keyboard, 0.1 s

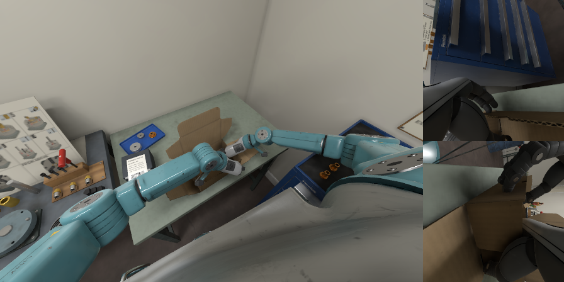R 68 596 404, -34 77 54, -84 0 -54, 0, tips 13 38 123, 18 50 125, 5 50 125. L 73 554 287, -3 86 50, -97 -15 19, 52, tips 15 -13 124, 21 -80 125, 4 -81 125. Base. Head -26 52. Camera 616, 0 79 62, 100 0 0

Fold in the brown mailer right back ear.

R> d1 i2 q1 j1 L> x1
